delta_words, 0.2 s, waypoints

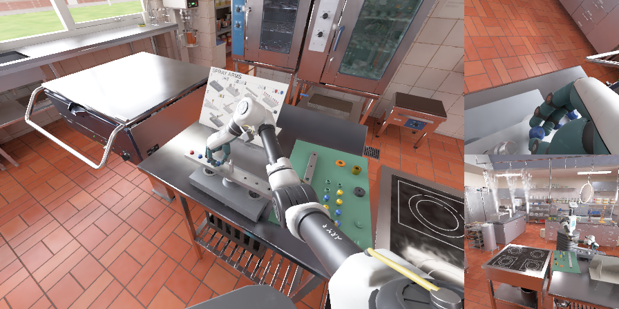R -50 509 491, -2 100 -6, -100 -2 -8, 8, tips 14 36 124, 24 60 125, 5 59 125, -10 43 56, -22 42 51. Base. Head -17 44. Camera 622, 0 69 72, 100 0 0

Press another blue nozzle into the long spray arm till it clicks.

R right 1 down 6 near 1 tipnear 2 tipright 2 close 8t503520492i498487495m500491496r500500500l500500500 B500500500 E500500
